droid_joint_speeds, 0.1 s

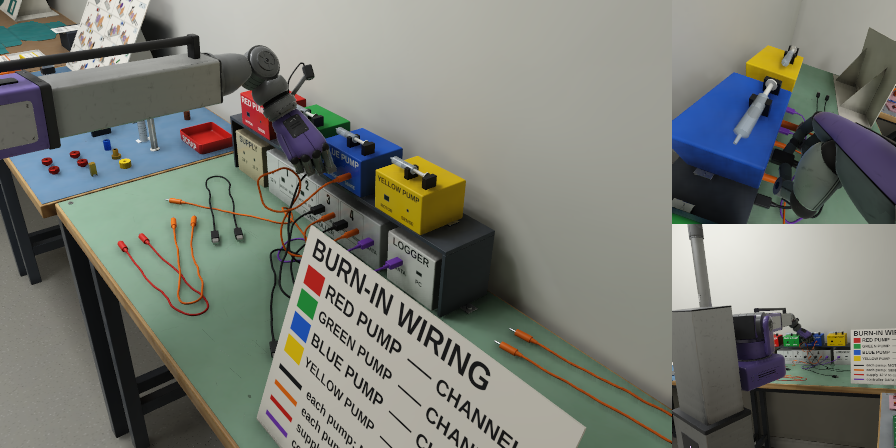R joints -32 86 269 -35 -78 117, 795 336 959, 31 21 -93, 31 -94 -11, 0, tips 14 37 104, 19 60 104, 7 32 70, -8 29 64, -17 31 56. Torso joints 704. Base. Camera 596 -806 1530, 16 84 -51, 98 -20 -1

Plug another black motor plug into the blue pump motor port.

[0.01, -0.01, 0.011, 0.01, -0.01, 0.14, 0.99, 0.000, 0.000, 0.000, 0.000, 0.000, 0.000, 0.000, 0.000, 0.000, 0.000, 0.000, 0.000, 0.000, 0.000, 0.000, 0.000, 0.000, 0.000, 0.00]
